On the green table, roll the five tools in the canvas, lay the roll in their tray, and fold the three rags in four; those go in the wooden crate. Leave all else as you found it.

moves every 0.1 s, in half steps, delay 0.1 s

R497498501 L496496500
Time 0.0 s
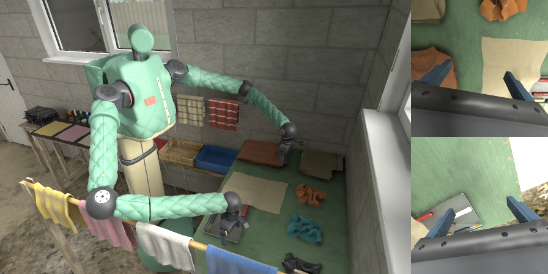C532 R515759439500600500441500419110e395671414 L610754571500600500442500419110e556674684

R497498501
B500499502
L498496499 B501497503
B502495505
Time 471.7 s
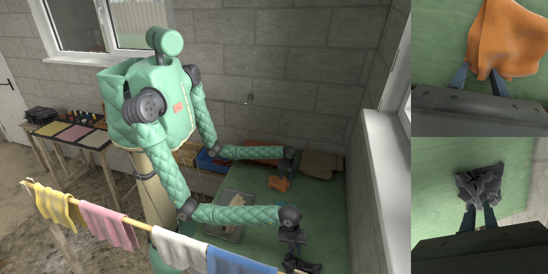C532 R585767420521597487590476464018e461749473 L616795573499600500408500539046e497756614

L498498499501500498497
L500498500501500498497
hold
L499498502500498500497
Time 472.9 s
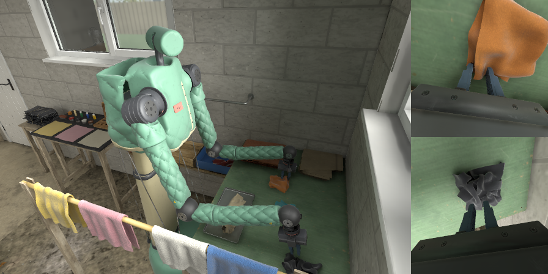C532 R585767420521597487590476464018e461749473 L616796573499600500408499538028e497756613

hold
L497496501501500498497
hold
L497498501500500500497
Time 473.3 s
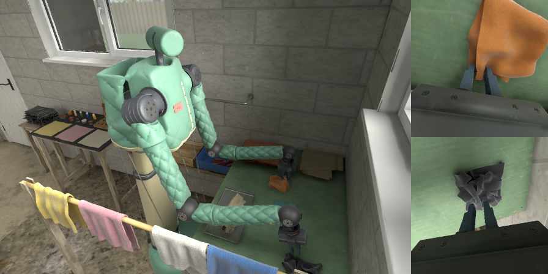C532 R585767420521597487590476464018e461749473 L616795573500600500408500538022e497756613

hold
L500498500500500500497
hold
L497496501500500500497
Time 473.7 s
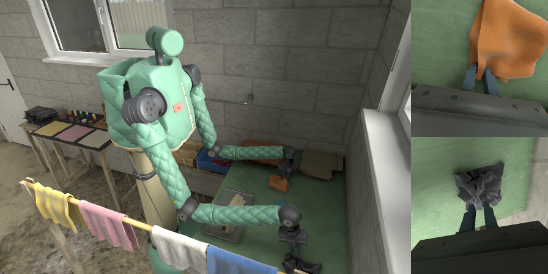C532 R585767420521597487590476464018e461749473 L616796573500600500408500538017e497756613

hold
L497498501500500500497
hold
L500498500500500500497
hold
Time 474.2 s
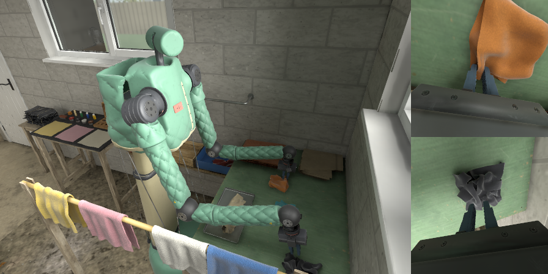C532 R585767420521597487590476464018e461749473 L616796573500600500408500538013e497756613

L497496501500500500497
L497498501500500500497
L497498501500500500497
hold
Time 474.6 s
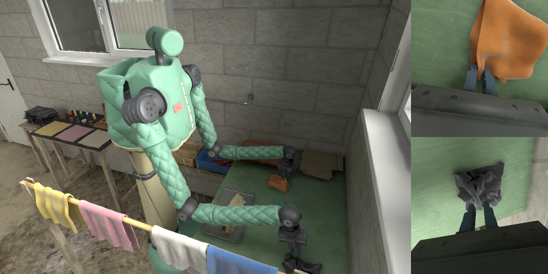C532 R585767420521597487590476464018e461749473 L616796573500600500408500538013e497756613

L499496502500500500497
hold
hold
L498498499500500500496
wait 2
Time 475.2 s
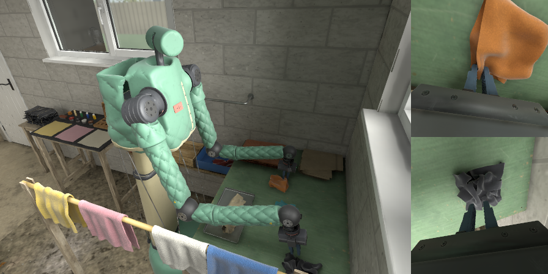C532 R585767420521597487590476464018e461749473 L616796573499600500408499538011e497756613

hold
L497484501499500497496
L500468500498500495500
L500458500498500495500
L499458497498500495500
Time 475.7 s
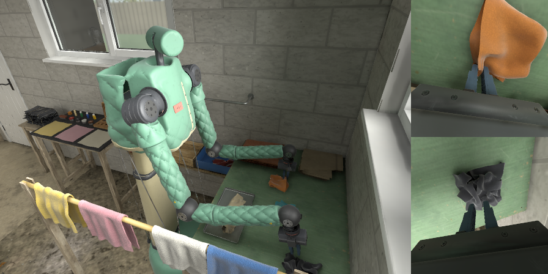C532 R585767420521597487590476464018e461749473 L616792573502600499408502538010e497756614

L499456497498500495497
L499454497e511496490
L499452497497502497497e512496488
L498452495498502495500
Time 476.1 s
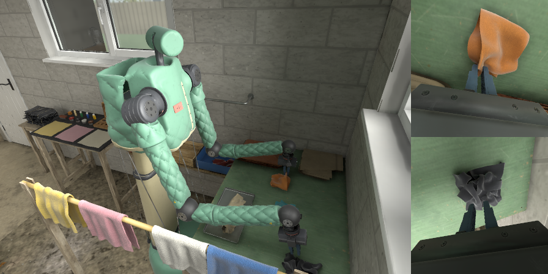C532 R585767420521597487590476464018e461749473 L616784572504600498408505538009e497756614

L500450496497500492497
L500448496497500492500
L499446493496500489500
L498444490496500489504
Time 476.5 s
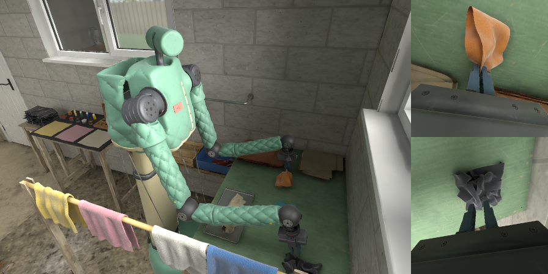C532 R585767420521597487590476464018e461749473 L617773571510599496408511539004e497756613

L498442488496500489500e506498485
L498440488496500489500e508496482
L498438488496500489500
L498436490496500489500
